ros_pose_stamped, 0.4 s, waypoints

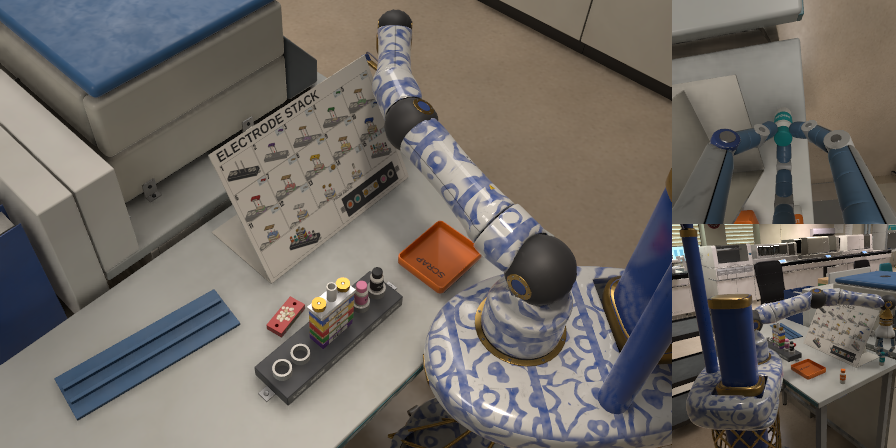R 214 -612 917, 0 0 -100, -100 -4 0, 17, tips 0 -17 147, 14 8 147, -14 8 147. Base. Camera 445 692 2111, -5 -64 -77, -100 8 0
pose: {position: {x: 0.2140, y: -0.6115, z: 0.9171}, orientation: {x: 0.720, y: -0.694, z: -0.001, w: 0.002}}
gripper: {position: 0.0165}
thumb: {thumb_x: 0.0000, thumb_y: -0.0173, thumb_z: 0.1468}
index: {index_x: 0.0136, index_y: 0.0077, index_z: 0.1468}
middle: {middle_x: -0.0138, middle_y: 0.0079, middle_z: 0.1469}
base: {forward: 0.0000, left: 0.0000, turn_left: 0.000}

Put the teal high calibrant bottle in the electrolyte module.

pose: {position: {x: 0.2109, y: -0.6113, z: 0.9230}, orientation: {x: 0.720, y: -0.694, z: -0.001, w: 0.002}}
gripper: {position: 0.0008}
thumb: {thumb_x: 0.0000, thumb_y: -0.0077, thumb_z: 0.1420}
index: {index_x: 0.0020, index_y: 0.0009, index_z: 0.1402}
middle: {middle_x: -0.0021, middle_y: 0.0012, middle_z: 0.1402}
